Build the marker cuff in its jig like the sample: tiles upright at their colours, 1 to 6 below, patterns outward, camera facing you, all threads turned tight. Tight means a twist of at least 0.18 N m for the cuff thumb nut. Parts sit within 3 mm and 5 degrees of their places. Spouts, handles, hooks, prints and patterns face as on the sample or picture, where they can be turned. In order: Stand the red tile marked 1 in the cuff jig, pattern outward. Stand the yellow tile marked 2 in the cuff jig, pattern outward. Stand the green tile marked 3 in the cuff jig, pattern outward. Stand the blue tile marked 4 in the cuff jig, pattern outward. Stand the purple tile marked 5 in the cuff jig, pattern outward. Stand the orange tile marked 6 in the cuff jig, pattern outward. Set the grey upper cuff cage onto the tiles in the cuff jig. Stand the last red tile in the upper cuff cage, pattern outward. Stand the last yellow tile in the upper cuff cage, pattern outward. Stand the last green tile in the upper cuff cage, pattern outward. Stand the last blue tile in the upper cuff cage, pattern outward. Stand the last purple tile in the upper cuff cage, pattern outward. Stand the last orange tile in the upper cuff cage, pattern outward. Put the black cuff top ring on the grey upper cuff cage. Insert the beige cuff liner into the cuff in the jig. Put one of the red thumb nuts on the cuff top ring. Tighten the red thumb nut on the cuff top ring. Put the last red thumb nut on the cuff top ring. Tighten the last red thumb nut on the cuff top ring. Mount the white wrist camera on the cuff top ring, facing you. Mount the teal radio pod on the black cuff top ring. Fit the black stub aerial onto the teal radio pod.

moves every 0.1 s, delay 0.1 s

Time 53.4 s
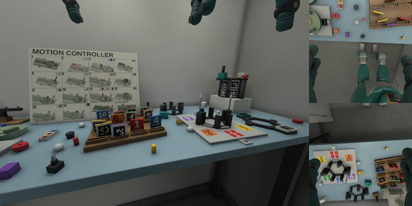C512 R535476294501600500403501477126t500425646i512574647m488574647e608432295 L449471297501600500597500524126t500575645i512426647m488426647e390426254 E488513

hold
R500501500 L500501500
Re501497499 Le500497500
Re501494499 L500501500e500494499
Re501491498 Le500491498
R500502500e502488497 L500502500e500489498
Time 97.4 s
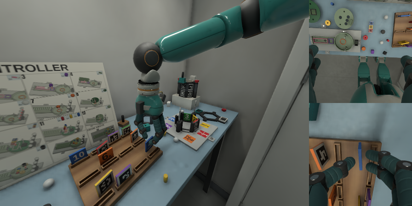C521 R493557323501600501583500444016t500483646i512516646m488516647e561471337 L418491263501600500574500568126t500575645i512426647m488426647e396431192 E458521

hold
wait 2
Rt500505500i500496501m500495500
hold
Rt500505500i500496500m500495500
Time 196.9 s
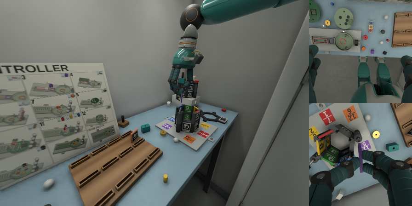C521 R524528356494600499405494470000t500493644i512508646m488508646e593453324 L418492263501600500574500568126t500575645i512426647m488426647e396431192 E458521

R503521505500506500500
R500512501t500529481m500475486
hold
hold
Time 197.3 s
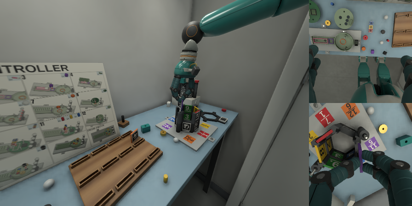C521 R526535358493600499402493480000t500493644i512508646m488508646e593455325 L418492263501600500574500568126t500575645i512426647m488426647e396431192 E458521

hold
R500501500
R500503500501500498500
R501505500e496498502
R500505500
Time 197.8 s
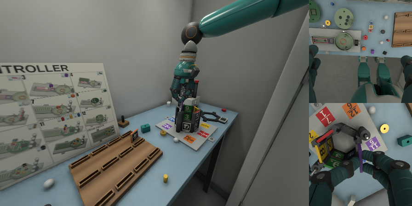C521 R526536358495600500402495479000t500493644i512508646m488508646e593455325 L418492263500600500574500568126t500575645i512426647m488426647e396431192 E458521

R500504500
R500504500
R500506500
R500506500
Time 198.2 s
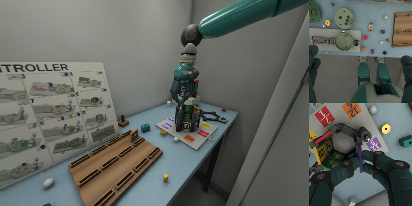C521 R526538358495600500402495479000t500493644i512508646m488508646e592454326 L418491263500600500574500568126t500575645i512426647m488426647e396431192 E458521

R500505500
R500505500
R500505500
R500505500
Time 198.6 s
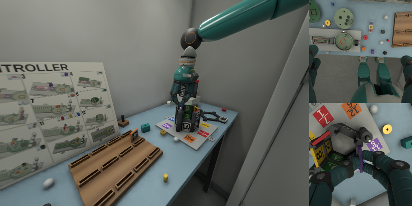C521 R526540358495600500402495479000t500493644i512508646m488508646e591455326 L418491263501600500574500568126t500575645i512426647m488426647e396431192 E458521

R500505500
R500505500
R500505500
R500505500
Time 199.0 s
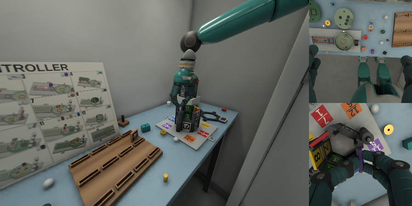C521 R526543358495600500402495479000t500493644i512508646m488508646e591456327 L418491263501600500574500568126t500575645i512426647m488426647e396431192 E458521

R500504500
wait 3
Rt500515492i500486494m500486494
Rt500499500i500499500m500499500
Rt500499500i500501500m500501500
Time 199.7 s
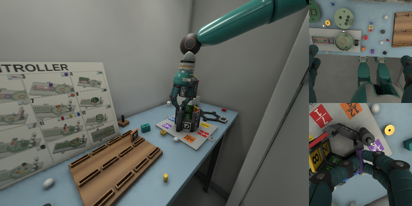C521 R526544358495600500402495479000t500492644i512508646m488508646e591457327 L418491263501600500574500568126t500575645i512426647m488426647e396431192 E458521

Rt500498500i500503500m500503500
Rt500498499i500504499m500504499
Rt500495500i500506500m500506500
Rt500494500
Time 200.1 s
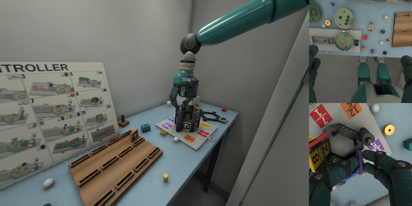C521 R526544358495600500402495479005t500489645i512511646m488511646e591457327 L418491263501600500574500568126t500575645i512426647m488426647e396431192 E458521

hold
hold
hold
Rt500500501
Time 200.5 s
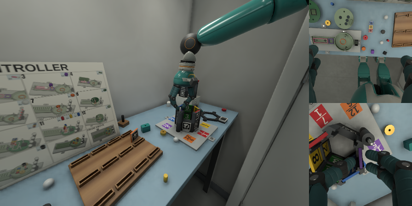C521 R526544358495600500402495479015t500483645i512516647m488516646e591457327 L418491263501600500574500568126t500575645i512426647m488426647e396431192 E458521

Rt500500501
hold
hold
R499492499
R496484498500502500500
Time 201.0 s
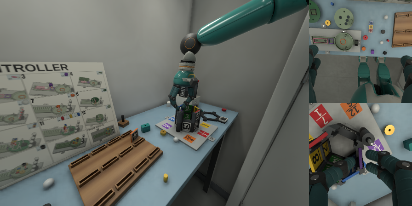C521 R526544358495600500402495479016t500483646i512516647m488516646e591457327 L418491263501600500574500568126t500575645i512426647m488426647e396431192 E458521

R485480492499507499500
R472482485499511498500
R463487481499515498500
R459492479499517499500
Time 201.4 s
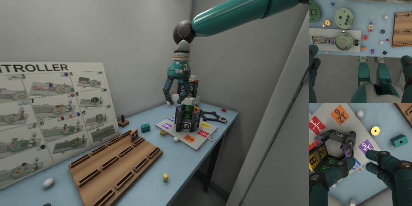C521 R517536354497600500400497492016t500483646i512516647m488516646e588456328 L418491263500600500574500568126t500575645i512426647m488426647e395431192 E458521

R458496478499518499500
R458499478500518498500e463503512
R458503479500518498500
R459506480500518499500
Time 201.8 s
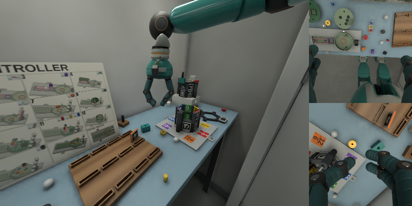C521 R499534344499600501402499519016t500483646i512516647m488516646e574458334 L418491263500600500574500568126t500575645i512426647m488426647e396431192 E458521

R461515480499518499500
R464520482500516499500
R473528486500512499500
R482533491500508500500
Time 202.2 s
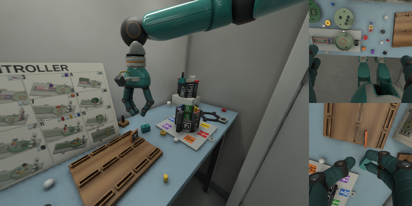C521 R482542336501600501410501543016t500483646i512516647m488516646e556463337 L418492263500600500574500568126t500575645i512426647m488426647e396431192 E458521

R491529495500504500500e486513500
R497520498
R500509500
R500504500
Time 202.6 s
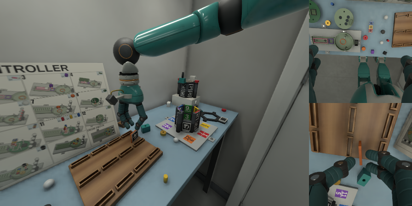C521 R479553334502600501412501548016t500483646i512516647m488516646e548469337 L418492263500600500574500568126t500575645i512426647m488426647e396431192 E458521

R500500501
hold
hold
hold
R501506500
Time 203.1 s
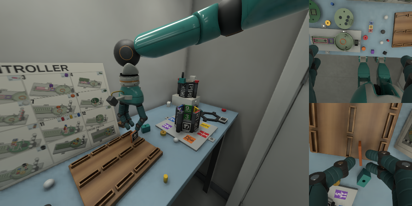C521 R479553334502600501412501547016t500483646i512516647m488516646e548470337 L418492263501600500574500568126t500575645i512426647m488426647e396431192 E458521

R501511501500500501500
R501513501
R500511500
R500507500
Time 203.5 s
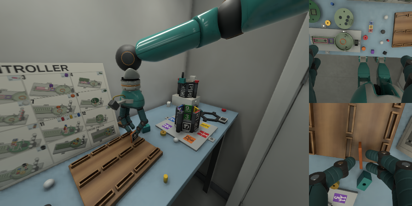C521 R479557334501600501412500547016t500483646i512516647m488516646e549472337 L418492263501600500574500568126t500575645i512426647m488426647e396431192 E458521

hold
hold
R500500499
Rt500505500i500496500m500496500
Rt500506500i500495500
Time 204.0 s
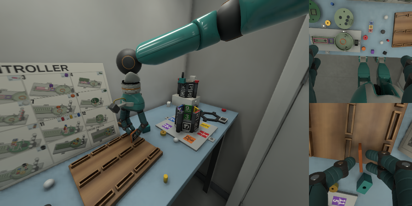C521 R479559334501600501412500547015t500483646i512516647m488516646e548473337 L418492263500600500574500568126t500575645i512426647m488426647e396431192 E458521

Rt500506500i500495500m500496500
Rt500506500i500495500m500495500
Rt500506500i500495500
Rt500503500i500495500m500495500
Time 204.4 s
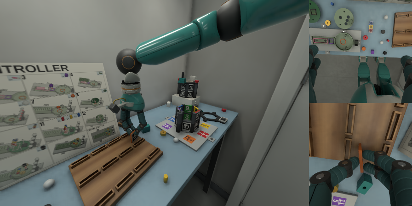C521 R479559334501600501412500547003t500490646i512510647m488511647e548473337 L418492263501600500574500568126t500575645i512426647m488426647e396431192 E458521

Rt500507497i500495498m500495498
Rt500519489i500486493m500486493
Rt500530480i500477487m500478488
Rt500532477i500475485m500476486
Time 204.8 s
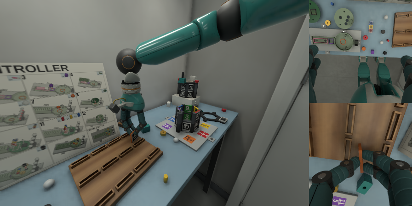C521 R479559334501600501412500547000t500492645i512509647m488509646e548473337 L418492263501600500574500568126t500575645i512426647m488426647e396431192 E458521

Rt500531478i500474485m500475486
Rt500531479
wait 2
R500489500
R500477500500501500500
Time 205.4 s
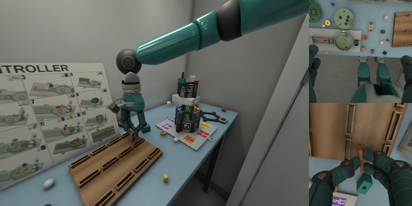C521 R479559334501600501412500547000t500493645i512509646m488509646e548473337 L418492263501600500574500568126t500575645i512426647m488426647e396431192 E458521

R502464501500502500500
R506454502500503500500e511474500
R511450503500507500500e516471499
R517451504500512499500e521474497
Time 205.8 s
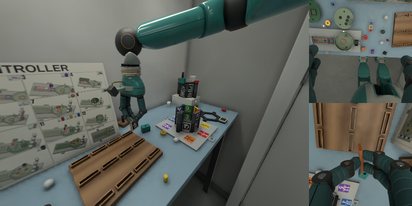C521 R480544335500600501413500550000t500493645i512509646m488509646e552465337 L418492263501600500574500568126t500575645i512426647m488426647e396431192 E458521

R526456507501519499500e528476495
R534463510501525500500
R542474512501531500500
R547483514502535500500
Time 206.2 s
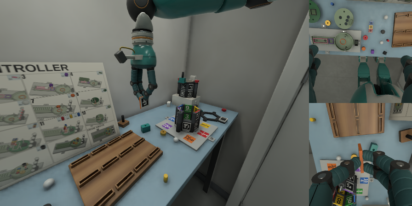C521 R491524338501600502431499572000t500493645i512509646m488509646e565454335 L418492263501600500574499568126t500575645i512426647m488426647e396431192 E458521

R549493515502537500500
R550500515502537500500
R550507515502537500500
R548513514502536501500
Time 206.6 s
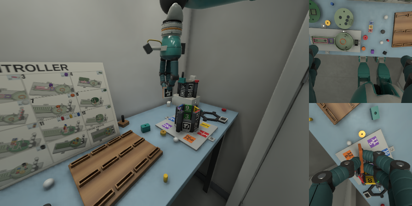C521 R513519344502600505479495598000t500493645i512509646m488509646e585450328 L418491263501600500574499568126t500575645i512426647m488426647e396431192 E458521

R541523512502531501500
R531530510502524500500
R518529506501513500500
R506523502500505501500
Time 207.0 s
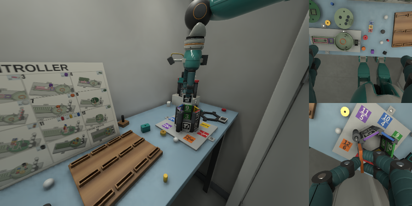C521 R531529350504600507526492596000t500493645i512509646m488509646e597450322 L418491263501600500574499568126t500575645i512426647m488426647e395431192 E458521

R501513500500501500500
hold
hold
R499500500500500500500t500530480
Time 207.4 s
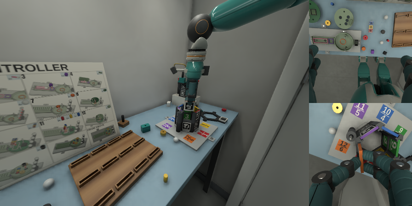C521 R533535350504600507530492595000t500493645i512509646m488509646e597451322 L418491263501600500574500568126t500575645i512426647m488426647e396431192 E458521

R499502500500502500500
R500504500499503500500
R500505500
R500505500500501500500
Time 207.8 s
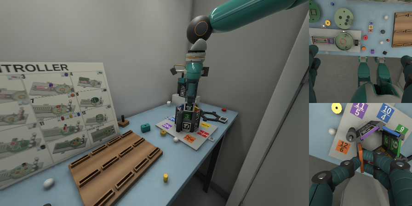C521 R533536350504600506533493594000t500493645i512509646m488509646e597452322 L418491263501600500574500568126t500575645i512426647m488426647e396431192 E458521

R500505500
R500505500
R500505500
R500505500
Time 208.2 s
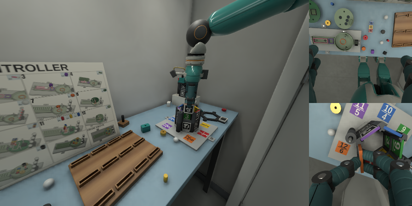C521 R533539350504600507533492594000t500493645i512509646m488509646e596452323 L418491263501600500574500568126t500575645i512426647m488426647e396431192 E458521

R500505500
R500505500
R501505500
R501505500
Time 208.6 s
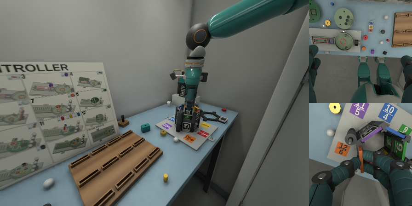C521 R533541350504600507533492594000t500493645i512509646m488509646e596453323 L418491263501600500574500568126t500575645i512426647m488426647e396431192 E458521

R500504500
R500505500
R500505500
R500505500
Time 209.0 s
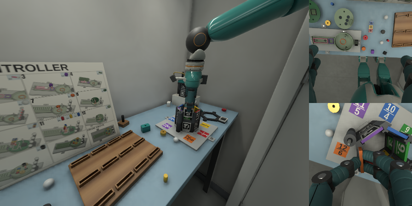C521 R533543350504600507533492594000t500493645i512509646m488509646e595454324 L418491263501600500574500568126t500575645i512426647m488426647e396431192 E458521

hold
hold
hold
Rt500516492i500486494m500486494
Rt500499500i500499500m500499500
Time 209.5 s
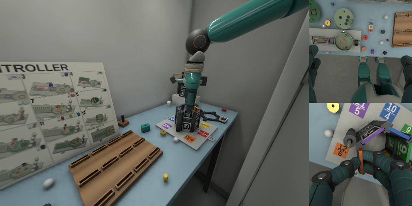C521 R533544350504600507533492594000t500493645i512509646m488509646e595454324 L418491263501600500574500568126t500575645i512426647m488426647e396431192 E458521

Rt500499500i500501500m500501500
Rt500498500i500503500m500503500
Rt500498499i500504499m500504499
Rt500493499i500506499m500506499
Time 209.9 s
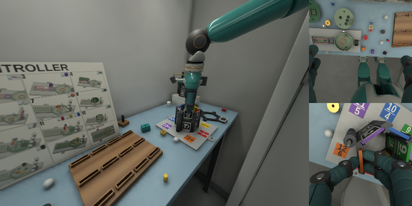C521 R533544350504600507533492594004t500490646i512511647m488512647e595454324 L418491263501600500574500568126t500575645i512426647m488426647e396431192 E458521

Rt500493500m500505500
Rm500502501
Ri500501501
hold
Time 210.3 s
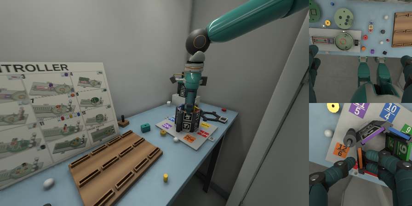C521 R533544350504600507533492594016t500483645i512516646m488516646e595454324 L418491263501600500574500568126t500575645i512426647m488426647e396431192 E458521

hold
hold
hold
hold
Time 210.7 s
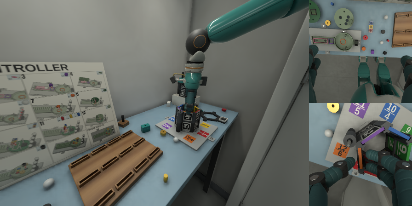C521 R533544350504600507533492594016t500483645i512516647m488516647e595454324 L418491263501600500574500568126t500575645i512426647m488426647e396431192 E458521

hold
hold
hold
hold
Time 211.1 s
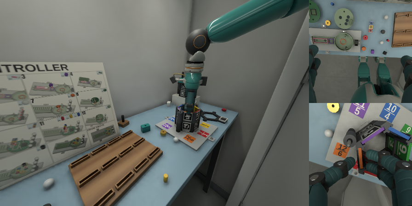C521 R533544350504600507533492594016t500483645i512516647m488516647e595454324 L418491263501600500574500568126t500575645i512426647m488426647e396431192 E458521

hold
hold
hold
hold
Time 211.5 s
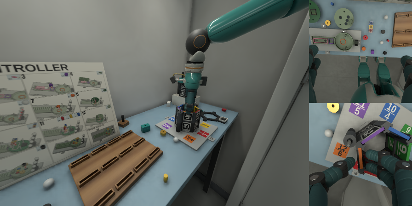C521 R533544350504600507533492594016t500483645i512516647m488516647e595454324 L418491263501600500574500568126t500575645i512426647m488426647e396431192 E458521

hold
hold
R502490501500501500500t500497500i500502500m500503500
R507481503500502500500t500489500i500511500m500511500
R522480509499505500500t500481500i500519500m500519500
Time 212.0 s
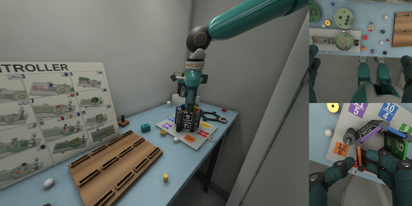C521 R534541351504600507534492594019t500481645i512517647m488517647e596454323 L418491263501600500574500568126t500575645i512426647m488426647e396431192 E458521

R537483516499509501500m500517500
R545488520499512502500t500490500
R548494521499513501500
R549498521499512501500
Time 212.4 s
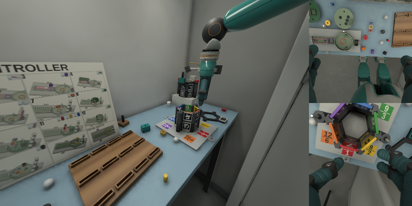C521 R550534357503600505547494588054t500464645i512535647m488535647e604449316 L418491263501600500574500568126t500575645i512426647m488426647e396431192 E458521

R548500522499512501500
R548504522499513501500
R547510521499513501500
R545519520499512501500
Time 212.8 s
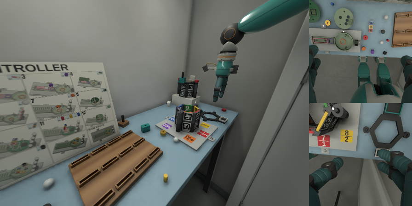C521 R572535367502600502564497577055t500463646i512535647m488536647e609446310 L418491263501600500574499568126t500575645i512426647m488426647e396431192 E458521

R540528518499510500500
R529536513499507500500
R518541509500505500500
R509535505
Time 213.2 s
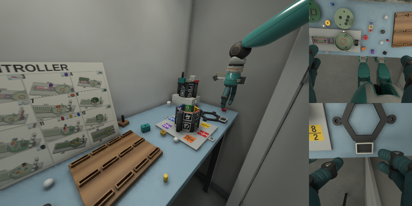C521 R588549373502600500573499568055t500463646i512535647m488536647e608449313 L418491263501600500574500568126t500575645i512426647m488426647e396431192 E458521

R503524501
R500513499
hold
R500500500
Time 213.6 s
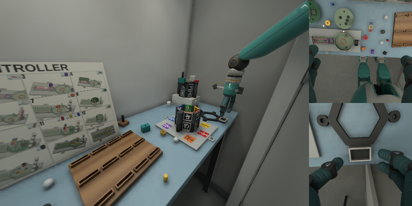C521 R589558374502600500574498567055t500463646i512535647m488536647e605454316 L418491263500600500574500568126t500575645i512426647m488426647e396431192 E458521

hold
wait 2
R501507498
R503513496499500501500
R502516497
